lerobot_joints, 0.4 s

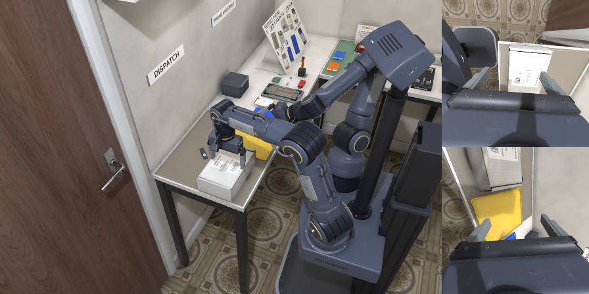R joints -45 -8 -7 139 102 -45 0, 382 -152 181, 76 -6 -64, 64 -5 76, 110. L joints -40 25 -20 85 -10 79 -71, 452 99 198, 0 0 -100, 100 -8 0, 110. Torso joints 412. Base. Camera 60 906 1137, 33 -64 -70, -92 -39 -7
{"right_j1.pos": -45.2, "right_j2.pos": -8.1, "right_j3.pos": -7.4, "right_j4.pos": 138.8, "right_j5.pos": 102.3, "right_j6.pos": -45.5, "right_j7.pos": -0.2, "right_grip.pos": 100, "left_j1.pos": -39.8, "left_j2.pos": 25.0, "left_j3.pos": -20.3, "left_j4.pos": 85.1, "left_j5.pos": -10.5, "left_j6.pos": 78.6, "left_j7.pos": -71.3, "left_grip.pos": 100, "t1.pos": 412.0, "forward.pos": 0.0, "left.pos": 0.0, "turn_left.pos": 0.0}

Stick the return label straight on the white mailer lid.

{"done": true}
